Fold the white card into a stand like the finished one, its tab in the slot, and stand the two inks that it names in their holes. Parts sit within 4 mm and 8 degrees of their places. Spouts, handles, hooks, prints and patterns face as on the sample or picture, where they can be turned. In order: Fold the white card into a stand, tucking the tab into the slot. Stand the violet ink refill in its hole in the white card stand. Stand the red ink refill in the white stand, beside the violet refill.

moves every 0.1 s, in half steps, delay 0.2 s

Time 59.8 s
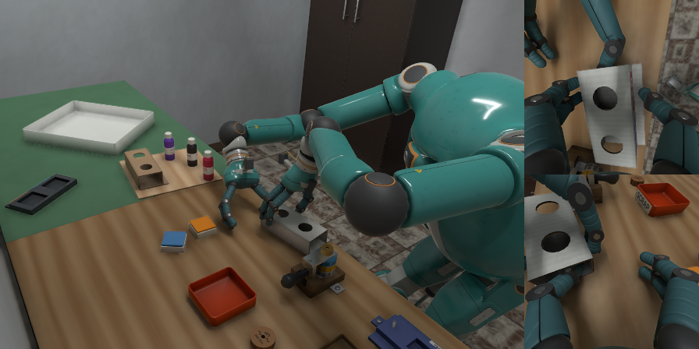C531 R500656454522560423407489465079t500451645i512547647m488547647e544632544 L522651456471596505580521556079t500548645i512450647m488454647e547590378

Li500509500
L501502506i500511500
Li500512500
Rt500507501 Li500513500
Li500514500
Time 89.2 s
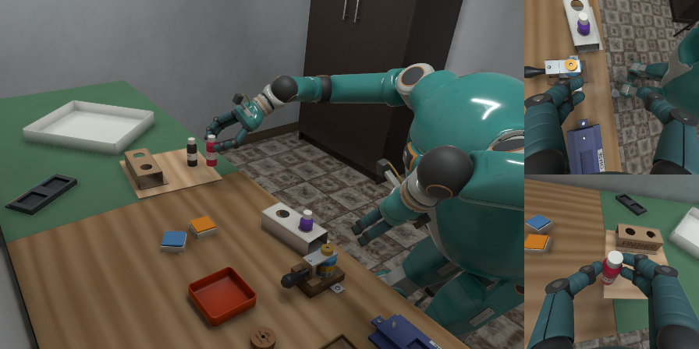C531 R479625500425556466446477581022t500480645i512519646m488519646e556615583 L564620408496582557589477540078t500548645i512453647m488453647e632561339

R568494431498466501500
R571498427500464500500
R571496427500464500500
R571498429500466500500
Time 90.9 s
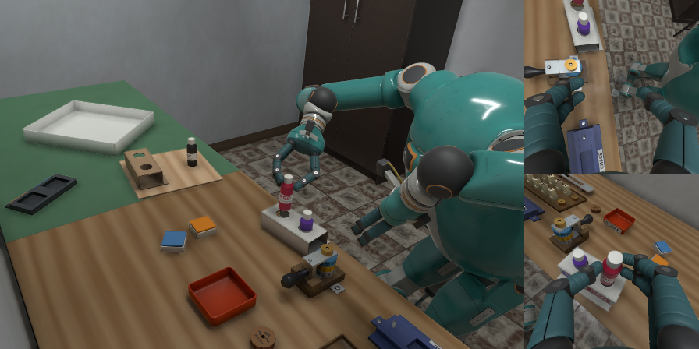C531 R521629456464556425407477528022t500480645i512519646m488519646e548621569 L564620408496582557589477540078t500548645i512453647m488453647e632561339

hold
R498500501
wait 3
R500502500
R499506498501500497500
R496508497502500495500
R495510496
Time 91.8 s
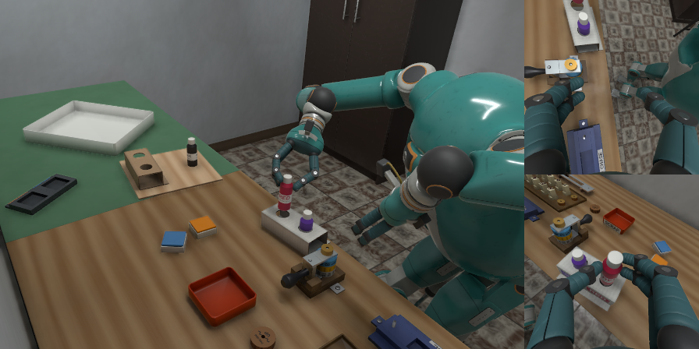C531 R521629456464556425407477528022t500480645i512519646m488519646e548621569 L564620408496582557589477540078t500548645i512453647m488453647e632561339

R498510496501500497500
R500510500
R500510500
R500512500
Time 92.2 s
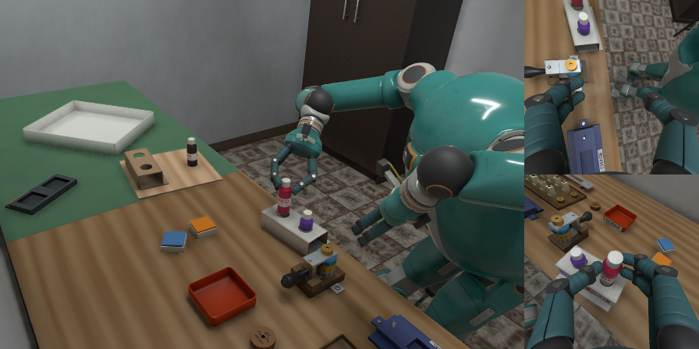C531 R520631455466558426406480528022t500480645i512519646m488519646e548621568 L564620408496582557589477540078t500548645i512453647m488453647e632561339

hold
hold
hold
hold
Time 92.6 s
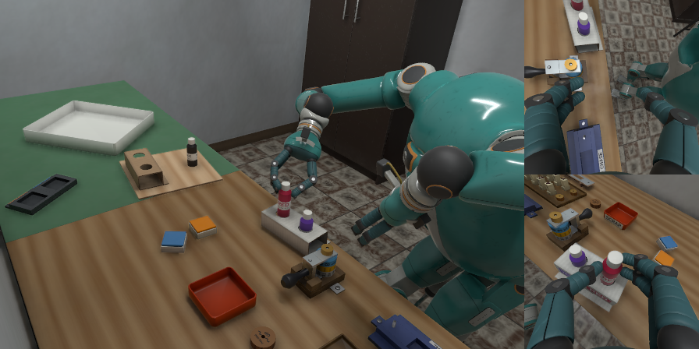C531 R520633455466558426406480528022t500480645i512519646m488519646e549622569 L564620408496582557589477540078t500548645i512453647m488453647e632561339

hold
R502500499
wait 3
R500512500
R501524502
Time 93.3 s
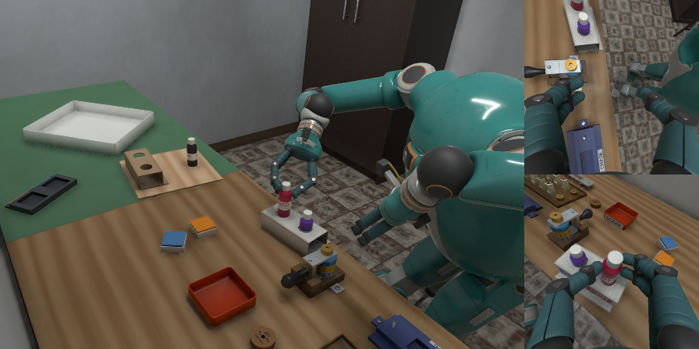C531 R520633455465558426406480528022t500480645i512519646m488519646e549622568 L564620408496582557589477540078t500548645i512453647m488453647e632561339

R503532501
R503532501
R502530499
R500526500
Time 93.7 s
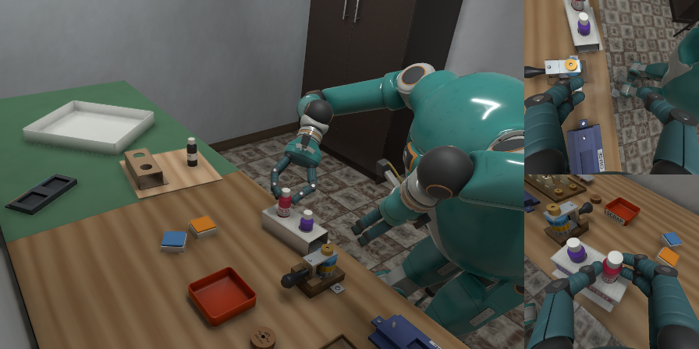C531 R521640455466558426406480528022t500480645i512519646m488519646e551626569 L564620408496582557589477540078t500548645i512453647m488453647e632561339

R500516500
hold
hold
hold
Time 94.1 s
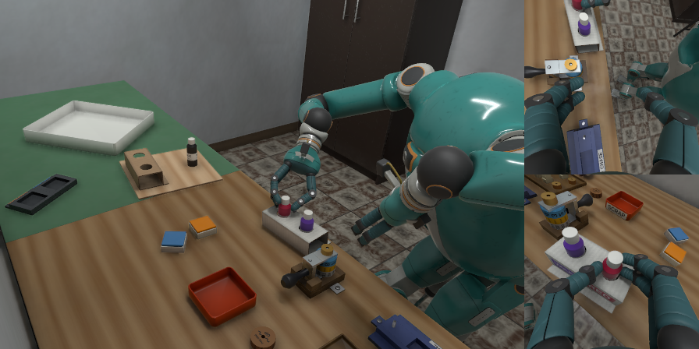C531 R521643455466558426406480528022t500480645i512519646m488519646e552628569 L564620408496582557589477540078t500548645i512453647m488453647e632561339

R501500502
hold
R501502502
hold
R500502500
hold
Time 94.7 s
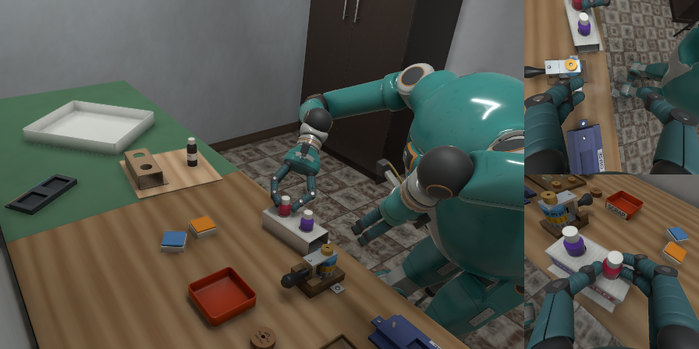C531 R521643455466558426406480528022t500480645i512519646m488519646e552628570 L564620408496582557589477540078t500548645i512453647m488453647e632561339

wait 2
Rt500504499i500497499m500497499
Rt500500499i500499500m500499500
Rt500499500i500502500m500502500
Rt500498500i500503500m500503500
Rt500497500i500504500m500504500
Rt500495500i500505500m500505500
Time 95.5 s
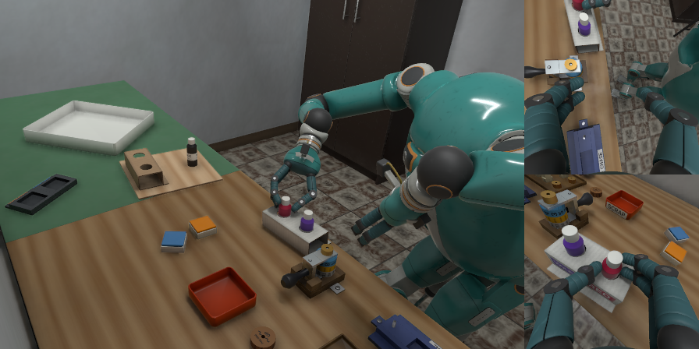C531 R521643455466558426406480528026t500478645i512521646m488521647e552628570 L564620408496582557589477540078t500548645i512453647m488453647e632561339

hold
Rm500503500
hold
Rt500499500
hold
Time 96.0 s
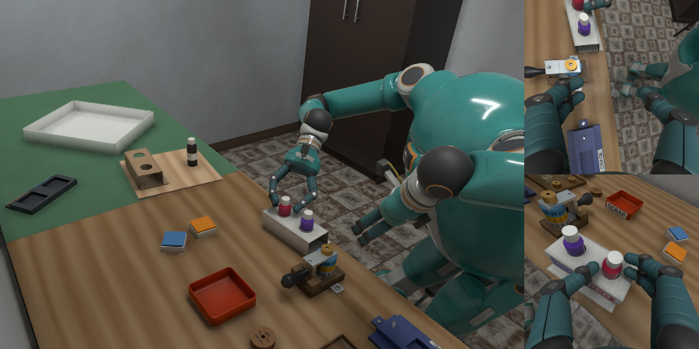C531 R521643455466558426406480528036t500473645i512526646m488526647e552628570 L564620408496582557589477540078t500548645i512453647m488453647e632561339

hold
R501478502t500492500i500508500m500508500
R501452502
R504428507i500507500
R507416519
R518420540
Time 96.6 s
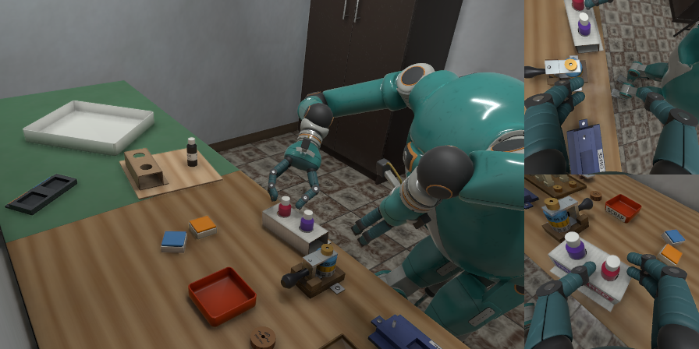C531 R521636456466558426406480528049t500466645i512532646m488532647e550623570 L564620408496582557589477540078t500548645i512453647m488453647e632561339

R526436559
R527456556e525452557
R519472542500498500500e523464544
R509484522
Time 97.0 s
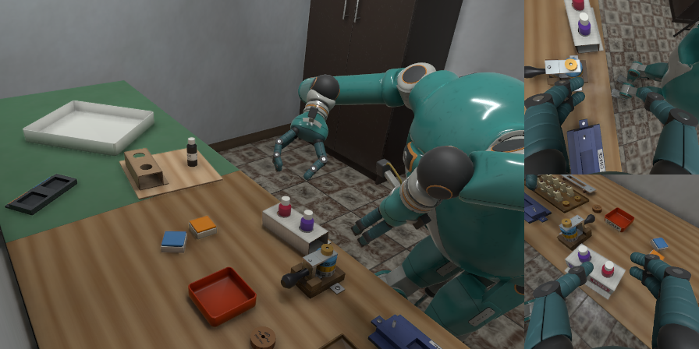C531 R525621465465557426406480528052t500465645i512534646m488534647e552612579 L564620408496582557589477540078t500548645i512453647m488453647e632561339

hold
hold
hold
hold
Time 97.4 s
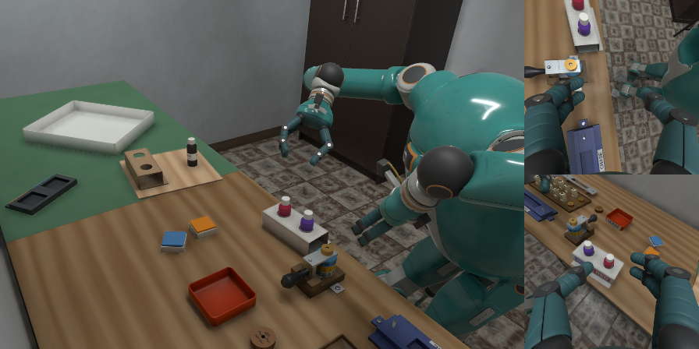C531 R527618469466557426406480527052t500465645i512534646m488534647e554610582 L564620408496582557589477540078t500548645i512453647m488453647e632561339

hold
hold
hold
hold
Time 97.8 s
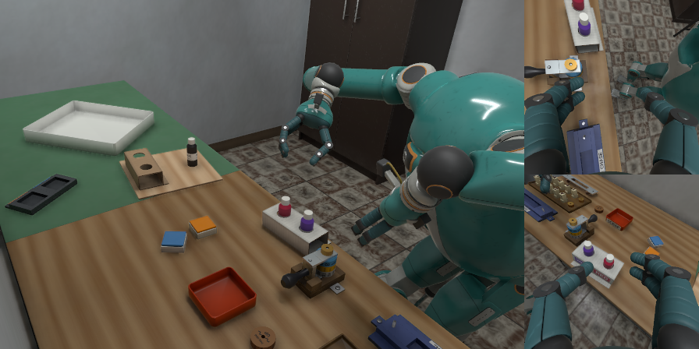C531 R527618469466557426406480527052t500465645i512534646m488534647e554610582 L564620408496582557589477540078t500548645i512453647m488453647e632561339

hold
hold
hold
hold
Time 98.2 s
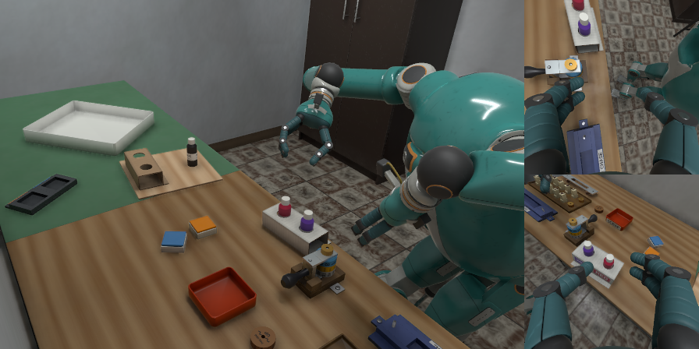C531 R527618469466557426406480527052t500465645i512534646m488534647e554610582 L564620408496582557589477540078t500548645i512453647m488453647e632561339

done
